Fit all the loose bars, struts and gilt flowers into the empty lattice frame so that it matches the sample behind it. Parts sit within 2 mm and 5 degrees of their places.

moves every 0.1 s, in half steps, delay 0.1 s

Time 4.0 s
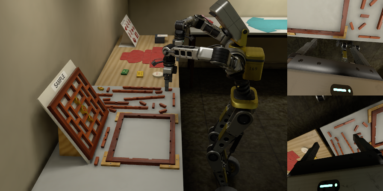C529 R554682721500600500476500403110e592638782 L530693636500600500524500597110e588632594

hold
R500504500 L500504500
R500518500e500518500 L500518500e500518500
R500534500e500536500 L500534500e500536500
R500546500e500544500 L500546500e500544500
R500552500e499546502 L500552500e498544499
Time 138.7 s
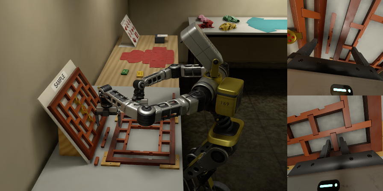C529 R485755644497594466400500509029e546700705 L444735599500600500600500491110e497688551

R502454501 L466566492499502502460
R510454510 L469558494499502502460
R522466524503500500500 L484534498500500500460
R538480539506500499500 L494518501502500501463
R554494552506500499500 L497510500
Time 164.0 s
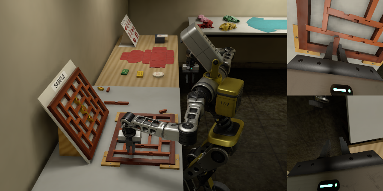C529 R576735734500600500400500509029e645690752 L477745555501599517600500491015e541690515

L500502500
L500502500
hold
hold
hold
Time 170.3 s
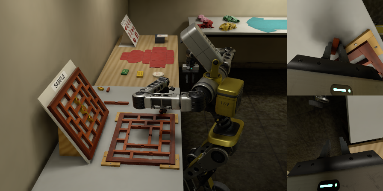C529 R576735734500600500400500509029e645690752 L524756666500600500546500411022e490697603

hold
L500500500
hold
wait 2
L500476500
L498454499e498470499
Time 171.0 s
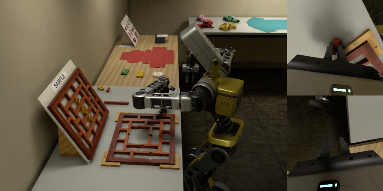C529 R576735734500600500400500509029e645690752 L525756666500600500546500411015e490697603

L494452488500496500500
L488464473500492500500
L477478454500488500500
L468490437500484500500
L463498421500478500500
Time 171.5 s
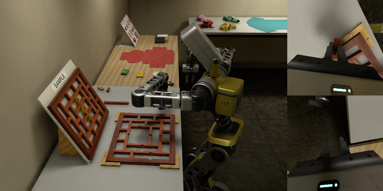C529 R576735734500600500400500509029e645689752 L522745660500600500551500414015e488691596

L461500409498476499500
L461500404497476500500
L463500403499476502500
L467500402500474500500
L470500401498474499500
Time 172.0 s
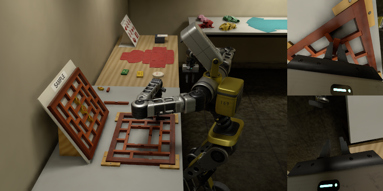C529 R576735734500600500400500509029e646689752 L511745636499600500568501427015e490691567

L473500401497476500500
L474500399499476502500
L477500399500474500500
L481500397498474499500
L485500398497476500500
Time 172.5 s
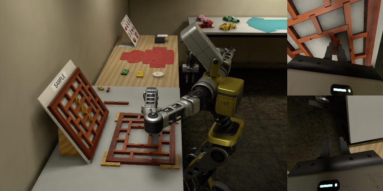C529 R576735734500600500400500509029e646689752 L504745608499600500584501446015e508691536

L487500399499476502500e602498427
L490500399500474500500e605502437
L494498397498474499500e606504448
L497498396498476499500e605502459
L498500398500476500500e599500470
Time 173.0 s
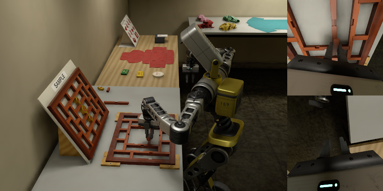C529 R576735734500600500400501509029e645690752 L501745580500600500595500468015e536690517

L501502407499478502500e587500482
L503502421497480500500e570502491
L504500440498484499500
L502500458500490500500
L502506474500494500500
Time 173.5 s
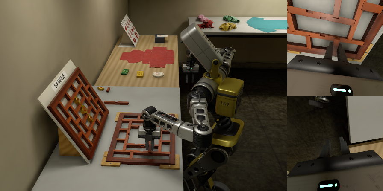C529 R576735734500600500400500509029e645690752 L501745556500600500599500487015e558691512

L501510486
L501510496
L500506500
L500504500
hold
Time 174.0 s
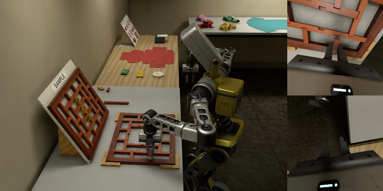C529 R576735734500600500400500509029e645690752 L502747553500600500599500489015e561690512

L500502500
hold
hold
hold
L499508502500498500500
L500518503
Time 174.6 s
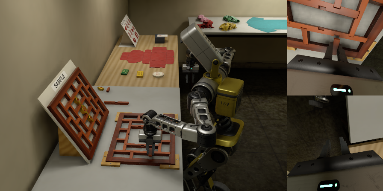C529 R576735734500600500400500509029e645690752 L502747552500600500599500489015e561690512

L502522501
L500520500
L500518500
L500518500
L500516500
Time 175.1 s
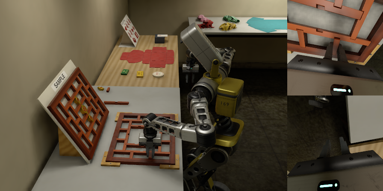C529 R576735734500600500400500509029e645690752 L502753553500600500600500490015e560690512

L500514500
L500508500
hold
hold
L500504500500500500514
hold
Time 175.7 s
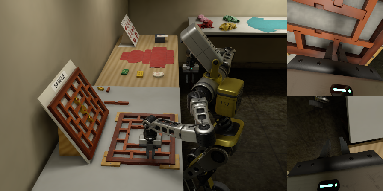C529 R576735734500600500400500509029e645690752 L502755553500600499600500490015e560690512

hold
hold
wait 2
L500476500e503508500
L499454502e504510498
L500452510
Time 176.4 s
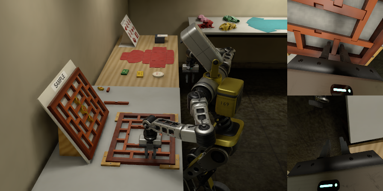C529 R576735734500600500400500509029e645690752 L502754553500600499600500490029e560690512

L500464523
L495478542
L493488558
L493490571
L493484578
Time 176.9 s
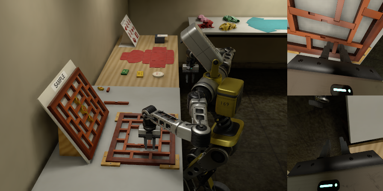C529 R576735734500600500400500509029e645690752 L501745561500600499600500490029e554690512

L493478581
L492474582
L492472582
L492474579
L493478565
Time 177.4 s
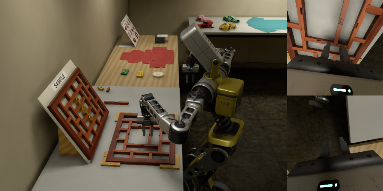C529 R576735734500600500400500509029e645690752 L499739584500600499600500490029e530690519

L497484546503500500500
L499492524
hold
hold
hold
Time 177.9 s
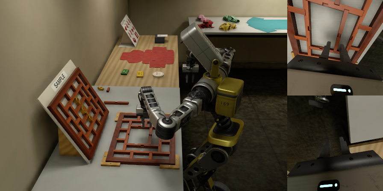C529 R576735734500600500400500509029e645690752 L498735594500600500600500490029e519690526

B501500504
B504500515
B509500531
B514501546
R496500499 L500500497 B517501557
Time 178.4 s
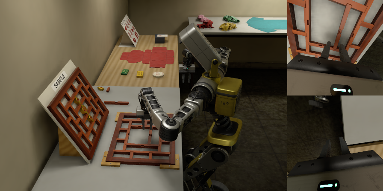C529 R567735734500600500400500502029e638690755 L498735589500600500600500497029e522690523

B519501564
B520501568
B520501567
B518501562
B515501553
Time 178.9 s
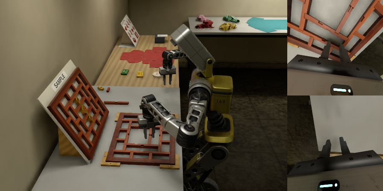C529 R532735726501600500403501478029e596690764 L501735569500600500598500521029e541690511

B512501541
R502500501 B508500526
L499500502 B503500511
R503500502 L500500503
hold
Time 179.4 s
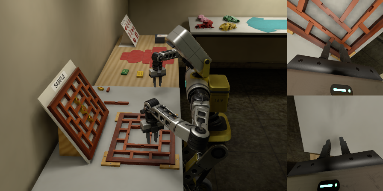C529 R518735720501600500406501467029e573690765 L504735560500600500595500532029e552690507

hold
hold
hold
B499500506
B497500516
B495500528
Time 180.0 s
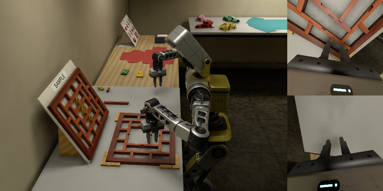C529 R518735720501600500406500467029e573690765 L505735560500600500595500532029e552690506

L501500498 B493500538
R498500499 B492500548
B490499556
L501500498 B489499564
B488499570
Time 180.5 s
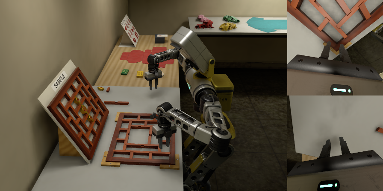C529 R509735708501600500412500452029e557690762 L521735548500600500588500547029e577690503

B487499574
B486499576
R500500500 B487499576
B487499575
B487499573
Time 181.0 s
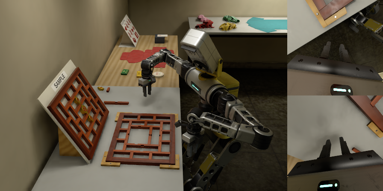C529 R498735685501600500429501430029e529690749 L555735535500600500572500570029e621690507

B488499569
B489500563
R500500500 B491500555
B492500546
B494499536
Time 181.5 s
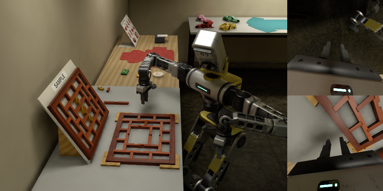C529 R495735662501600500449501414029e508690732 L588735531500600500552500586029e659690521

L499500502 B495500526
R499500502 L497500500 B497500515
R500500503
hold
hold
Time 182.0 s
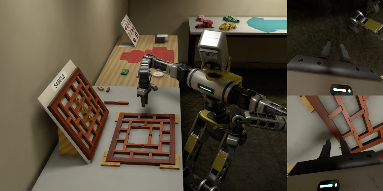C529 R495735654500600500457500410029e502690725 L598735532500600500544500590029e670690528

L500500500
hold
hold
R487504513500496500500
R471508528500492500503
R456512544500490500500
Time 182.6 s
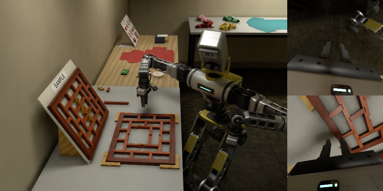C529 R494735656500600500458500409029e503690726 L598735532500600500544500590029e670690527

R442516556500486500500
R434518563500484500500
R431518566500484500500
R430518567500484503500
R430520567500482503500
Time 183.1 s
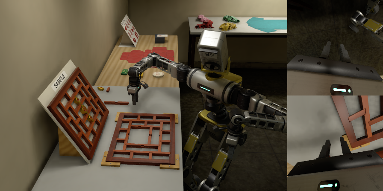C529 R478740671501600500470500405032e512690734 L598735532500600500544500590029e670690527

R430518567502482501500
R431518566500484500500
R438512561500484500500
R447508552502486501500
R459504537500490503500
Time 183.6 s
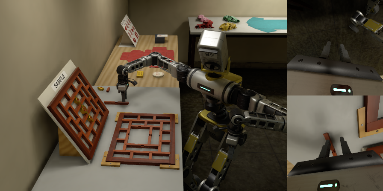C529 R459744689501600500485500401032e514689736 L598735532500600500544500590029e670690527

R472504526500494503500
R482508517502496501500
R490510510
R495510504
R500508500
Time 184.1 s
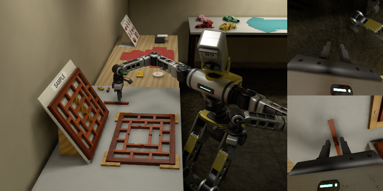C529 R452746696500600500491500400032e513689735 L598735532500600500544500590029e670690527

hold
R500500500
hold
hold
R500516500
R500534500
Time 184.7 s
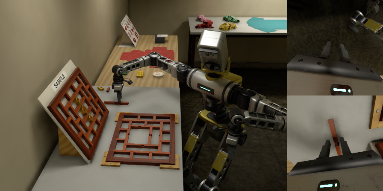C529 R452748696500600500491500400032e513689735 L598735532500600500544500590029e670690527

R500538500
R500530500
R500516500
R500506500
hold
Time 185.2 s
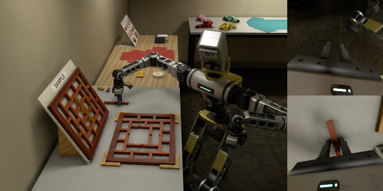C529 R452755696500600501491501400032e512690734 L598735532500600500544500590029e670690527

R500500500500500500468
hold
hold
hold
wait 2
R500476500e502504504
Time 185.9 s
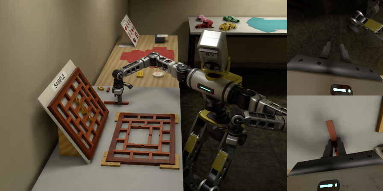C529 R452755696500600501491501400015e512690734 L598735532500600500544500590029e670690527

R501454498e504504505
R505452486500504500500e500502503
R509462472500512500500e492500497
R515478451500522500500e487502490
R521492430498530499500
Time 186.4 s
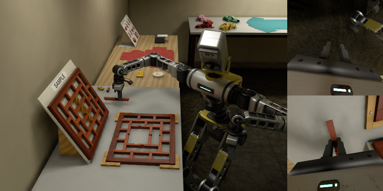C529 R453745692499600500484500401015e512690734 L598735532500600500544500590029e670690527

R526498414498538499500
R529500404500542500500
R531500400500544500500
R533500399500544500500
R533500399500546500500
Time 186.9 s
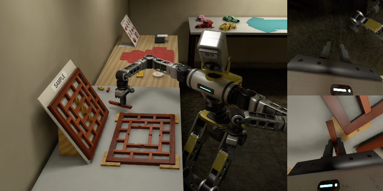C529 R461745667500600501449500414015e504691727 L598735532500600500544500590029e670690527

R531500400500546500500e454500445
R530500399497544500500e455496437
R530500399497544500500e457500431
R531500400500546500500e459502425
R531500400500546500500e462500418
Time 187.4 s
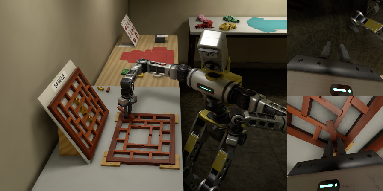C529 R470745639500600500418500443015e491691710 L598735532500600500544500590029e670690527

R531500400499544502500
R531500400499544502500
R531500400500546500500
R530500402500544500500
R528500411499540502500
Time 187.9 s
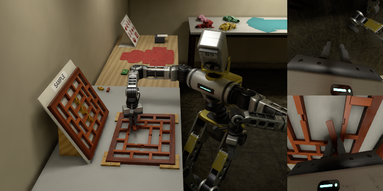C529 R479745611500600501402500482015e483692686 L598735532500600500544500590029e670690527

R524500423497534500500
R517500442498526499500
R512500459500518500500
R507504475499512502500
R504510488499506502500
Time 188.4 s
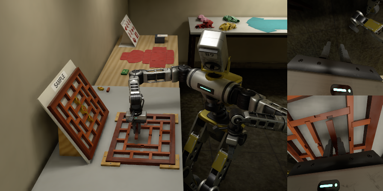C529 R484745594500600501400500508015e482693667 L598735532500600500544500590029e670690527

R502510497500502500500
R501506498
R500504500
hold
hold
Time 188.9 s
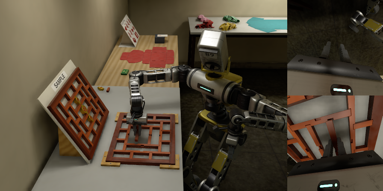C529 R484747593500600500400500510015e483693665 L598735532500600500544500590029e670690527

R500500500
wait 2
R500510500
R498518499
R498520499
R500520500
R500520500
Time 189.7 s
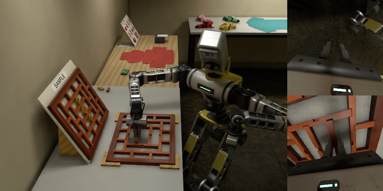C529 R484750593500600500400500510015e483695665 L598735532500600500544500590029e670690527

R500518500
R500516500
R500514500
R500508500
hold
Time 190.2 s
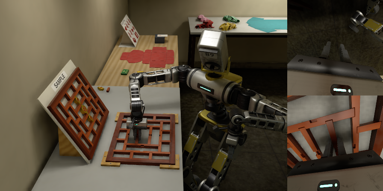C529 R484755593500600500400500510015e483697665 L598735532500600500544500590029e670690527

hold
R500506500500500500514
hold
hold
hold
hold
